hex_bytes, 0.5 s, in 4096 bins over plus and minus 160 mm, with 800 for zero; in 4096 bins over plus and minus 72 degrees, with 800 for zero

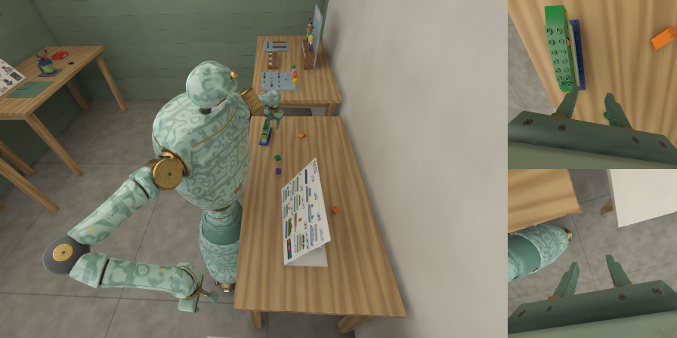R -223 909 213, 0 100 -1, -9 -1 -100, 50. L 94 953 1217, 2 100 1, 88 -1 -47, 48. Base. Camera 1087, -2 74 67, 100 3 0

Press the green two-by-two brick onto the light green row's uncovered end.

8008008008008008008BA337C46A878047FBB8E906800800800
